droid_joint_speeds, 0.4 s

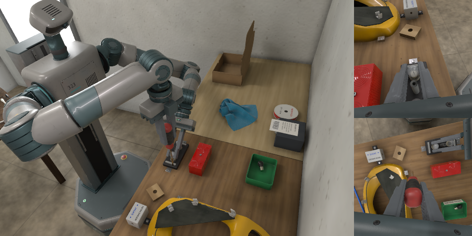R joints 114 23 -91 83 -69 100 -106, 629 -100 300, 1 0 -100, 21 98 0, 29. L joints 55 39 -61 117 -99 58 -18, 548 4 49, 11 -76 -65, -99 -13 -1, 22. Torso joints 627. Base. Camera 978 -520 875, -43 60 -67, 85 52 -9

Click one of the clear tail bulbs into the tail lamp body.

[0.00, 0.00, 0.00, -0.01, 0.00, 0.00, -0.01, 0.85, 0.00, 0.00, 0.00, -0.01, 0.00, 0.00, -0.01, 1.00, -0.001, 0.000, 0.000, 0.000]
